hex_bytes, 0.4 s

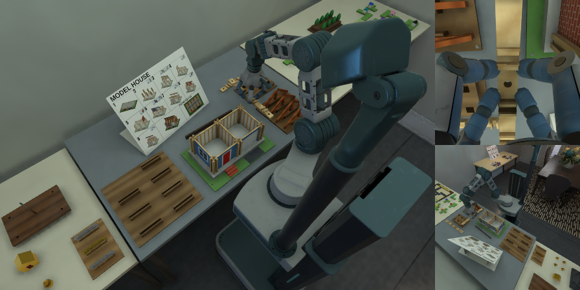R 148 897 886, 0 100 1, -99 0 13, 32, tips 0 -25 157, 27 0 157, 0 26 157, -26 0 157. Base. Camera 1819, 0 82 57, 100 0 0

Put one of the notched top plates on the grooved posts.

9EB9533EB7F7801C1DE43800800800800800800800800800800800800800800800
